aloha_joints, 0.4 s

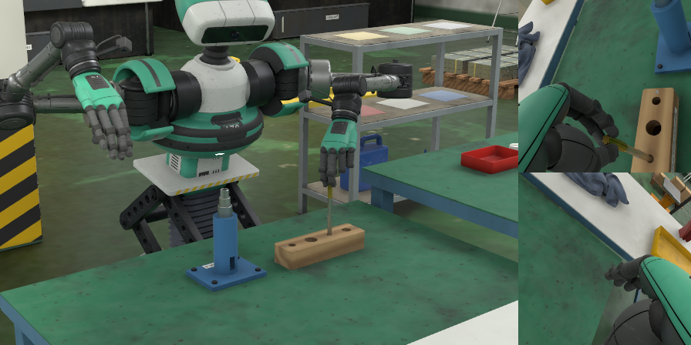R joints 94 103 -48 110 -82 86 -170, 407 -469 1102, 0 0 -100, 100 0 0, 96, tips 15 -12 123, 21 106 124, 4 106 125, -13 107 122, -28 104 102. L joints 99 56 -80 126 84 -62 17, 443 58 937, 0 0 -100, -57 82 0, 3, tips 15 -38 124, 24 -57 125, 6 -56 125, -10 -40 61, -21 -39 55. Torso joints 180. Camera 1819 -1198 1534, -76 58 -30, 61 79 0
[1.731, 0.979, -1.389, 2.196, 1.460, -1.078, 0.293, 0.03, 0.015, -0.038, 0.124, 0.024, -0.057, 0.125, 0.006, -0.056, 0.125, -0.010, -0.040, 0.061, -0.021, -0.039, 0.055, 1.644, 1.798, -0.831, 1.913, -1.429, 1.493, -2.970, 1.00, 0.015, -0.012, 0.123, 0.021, 0.106, 0.124, 0.004, 0.106, 0.125, -0.013, 0.107, 0.122, -0.028, 0.104, 0.102, 0.180]

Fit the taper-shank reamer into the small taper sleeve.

[1.836, 0.954, -1.331, 2.155, 1.592, -1.166, 0.283, 0.00, 0.016, -0.049, 0.120, 0.022, -0.050, 0.123, 0.006, -0.051, 0.123, -0.010, -0.041, 0.057, -0.021, -0.040, 0.053, 1.643, 1.799, -0.833, 1.914, -1.430, 1.490, -2.970, 1.00, 0.015, -0.012, 0.123, 0.021, 0.106, 0.124, 0.004, 0.106, 0.125, -0.013, 0.107, 0.122, -0.028, 0.104, 0.102, 0.181]
